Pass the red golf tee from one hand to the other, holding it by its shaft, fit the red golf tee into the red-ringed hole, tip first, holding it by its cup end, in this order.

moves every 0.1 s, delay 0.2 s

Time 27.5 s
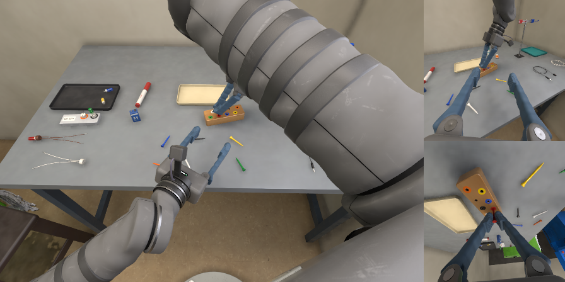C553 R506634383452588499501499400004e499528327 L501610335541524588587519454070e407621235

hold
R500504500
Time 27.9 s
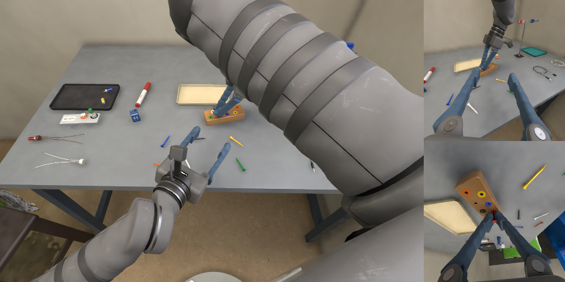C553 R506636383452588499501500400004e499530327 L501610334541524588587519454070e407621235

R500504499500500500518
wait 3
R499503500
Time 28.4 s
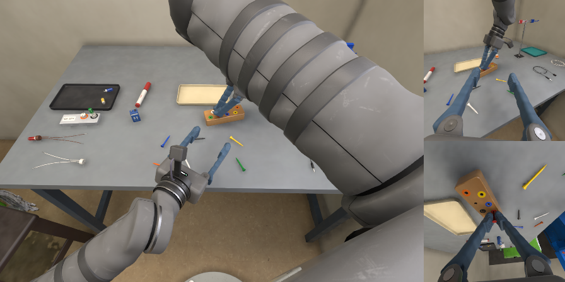C553 R506636383451587499501500400004e499530327 L501610334541524588587519454070e407621235

hold
hold
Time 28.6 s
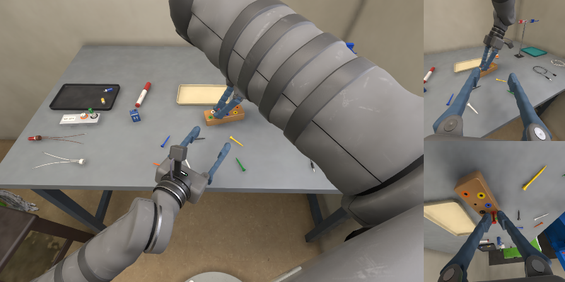C553 R506637383452588499501500400024e499530328 L501610335541524588587519454070e407621235

R500500500
hold
hold
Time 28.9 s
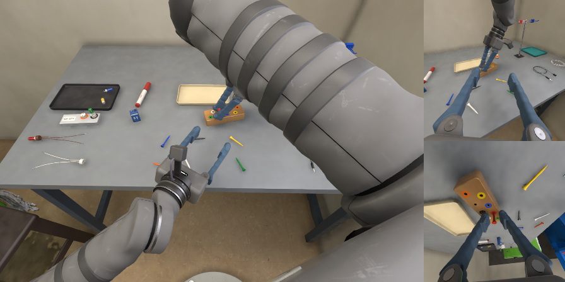C553 R505637383452588499501500400024e499530327 L501610335541524588587519454070e407621235

R500490500
R501479500
R508466501e503474496
R518459501500500500540e508468498
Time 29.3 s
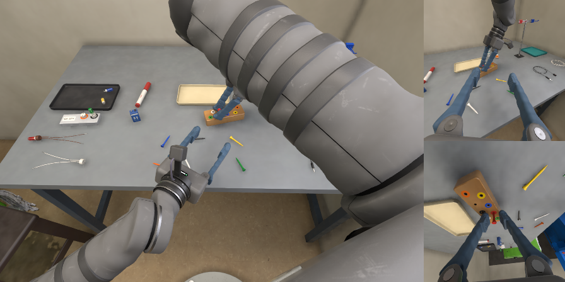C553 R506635383452588499501500400024e499528327 L501610335541524588587519454070e407621235

R530458501500500500540e516467503
R537462501500500500540e521471506
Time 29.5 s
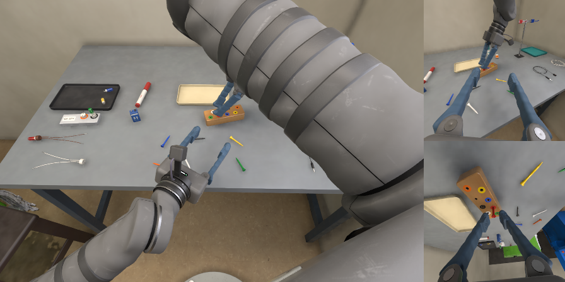C553 R506631383452588499501500400024e499526326 L501610335541524588587519454070e407621235

R535471501499500500540
R529479500499499500533
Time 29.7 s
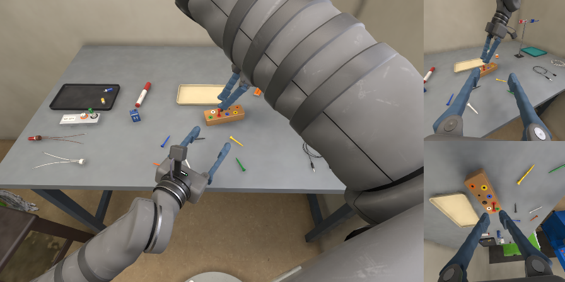C553 R512621383452588500501500400028e503518327 L501610335541524588587519454070e407621235

R517488500
hold
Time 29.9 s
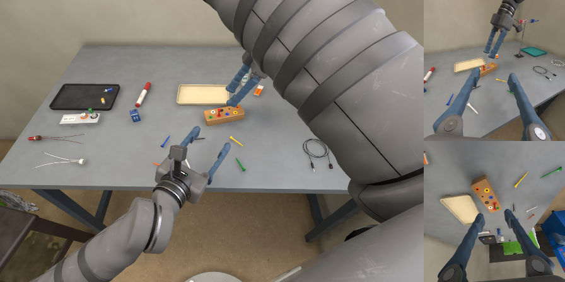C553 R517617384452588500501500400064e505516328 L501610335541524588587519454070e407621235

hold
hold
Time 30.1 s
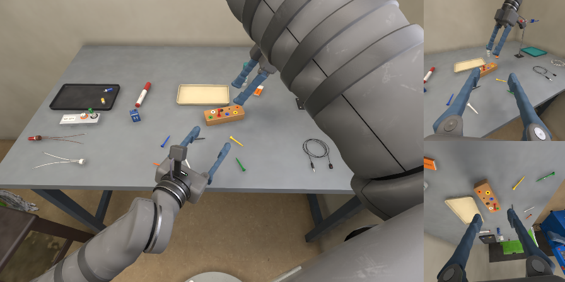C553 R521615383452588499501500400064e508514328 L501610335541524588587519454070e407621235

hold
hold
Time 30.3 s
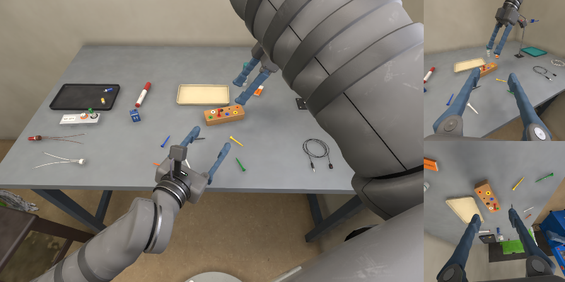C553 R522614384452588499502500400071e508513329 L501610335541524588587519454070e407621235

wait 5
R501500500
hold
hold
R500500500
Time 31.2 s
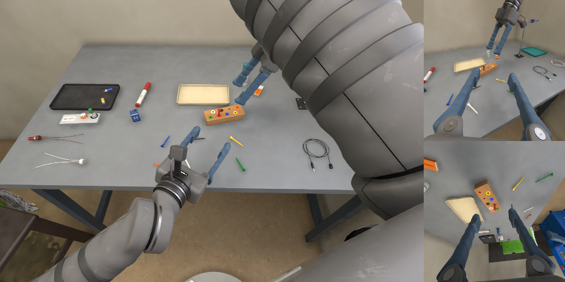C553 R522614384452588499502500400071e508514329 L501610335541524588587519454070e407621235

hold
hold
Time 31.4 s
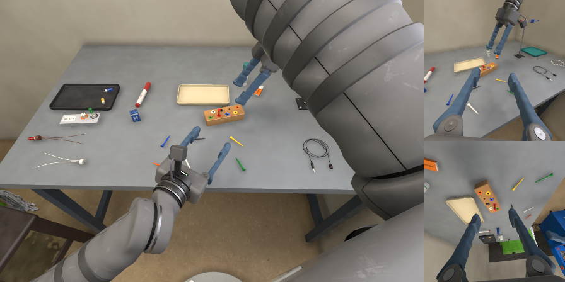C553 R522614384452588499502500400071e508514329 L501610335541524588587519454070e407621235

hold
hold
